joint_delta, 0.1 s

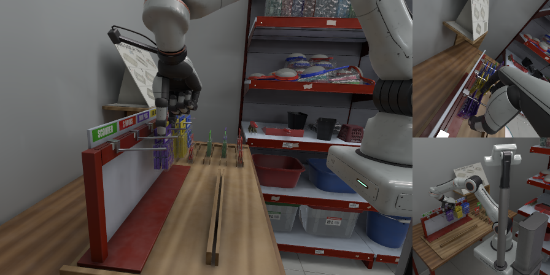R joints -17 33 83 -65 92 94, 683 46 232, 6 0 -100, -1 -100 0, 50, tips 22 18 177, 21 114 178, 9 64 89, -14 61 80, -31 59 72. Torso joints 588. Base. Camera 518 644 356, 9 -97 -24, -99 -10 4

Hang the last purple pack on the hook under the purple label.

R500500500500500500499t500500500i500500500m500499507r500497509l500499506 B500500500
